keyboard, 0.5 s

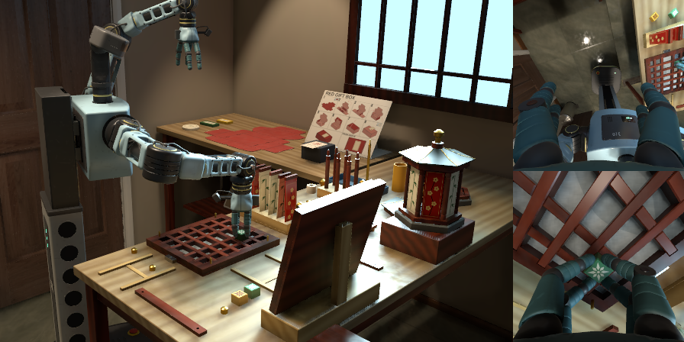R -35 721 1630, 1 100 0, 6 0 100, 7, tips 19 -12 130, 19 11 130, -19 11 130, -19 -11 130. L -247 262 2107, 0 100 0, 45 0 -90, 112, tips 19 66 131, 19 -66 131, -19 -66 131, -19 66 131. Base. Camera 765, 0 30 95, 100 -2 0

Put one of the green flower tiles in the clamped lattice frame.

R> d1 f7 z3 thumb 0 -7 2 index 0 11 4 middle 0 10 3 ring 0 -12 4
